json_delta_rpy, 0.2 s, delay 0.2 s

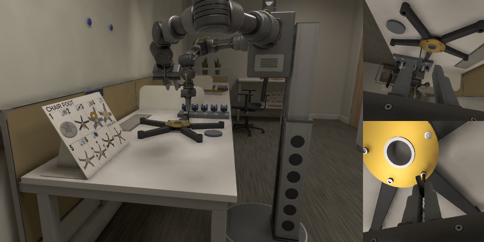R 468 -161 130, 0 0 -100, -26 -97 0, 5. L 450 267 306, 0 -71 -71, 100 0 0, 30. Base. Camera 142 1365 429, 23 -94 -24, -97 -24 0

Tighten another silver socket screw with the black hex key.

{"right": {"position": {"x": -0.9, "y": -1.5, "z": -0.1}, "rotation": {"roll": 0.1, "pitch": 0.0, "yaw": -23.5}, "grip": 0.00}}
